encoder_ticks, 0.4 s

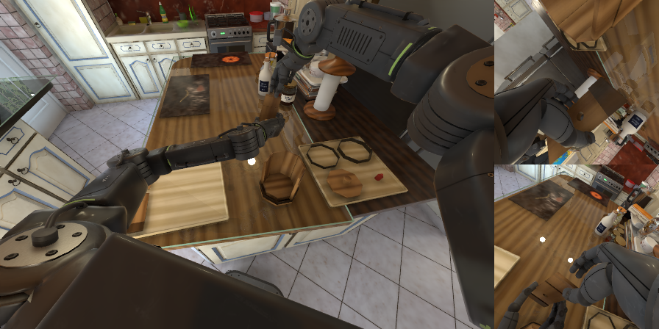R joints 109 -2 -107 46 117 -62 27, 627 93 339, -26 16 -95, 90 39 -18, 25, tips 13 21 104, 20 58 105, 5 58 105, -8 33 55, -18 33 50. L joints 52 39 -63 119 1 -63 -32, 595 105 249, 91 39 -17, -34 91 26, 49, tips 13 -8 104, 18 -69 105, 4 -69 105, -11 -71 102, -23 -66 91. Torso joints 868. Base. Head 18 52. Camera 126 24 611, 58 19 -79, 31 -95 0
3293,2026,833,2566,3377,1342,2358,25,13,21,104,20,58,105,5,58,105,-8,33,55,-18,33,50,2636,2487,1329,3399,2063,1333,1684,49,13,-8,104,18,-69,105,4,-69,105,-11,-71,102,-23,-66,91,868,0,0,2048,2252,2640

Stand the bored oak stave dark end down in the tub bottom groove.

3248,2043,868,2630,3288,1359,2416,25,13,21,105,21,58,105,5,58,105,-8,33,55,-18,33,50,2634,2487,1328,3399,2061,1333,1685,34,13,-20,103,18,-63,104,3,-65,104,-11,-69,102,-23,-66,91,869,0,0,2048,2251,2640
